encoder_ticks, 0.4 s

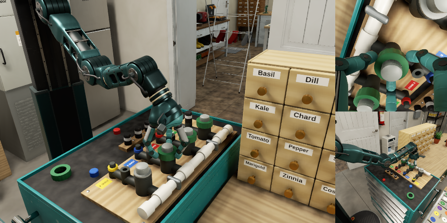R joints -5 51 58 8 -70 168, 692 64 68, 0 0 -100, -96 -28 0, 56, tips 0 -35 152, 32 19 152, -31 18 152. Torso joints 774. Base. Camera 1226 -330 504, -73 54 -42, 61 79 -4
1997,2626,2707,2142,1257,3958,56,0,-35,152,32,19,152,-31,18,152,774,0,0,2048

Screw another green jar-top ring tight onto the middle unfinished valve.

2011,2626,2826,2134,1140,3979,74,0,-46,152,38,22,152,-39,22,153,774,0,0,2048
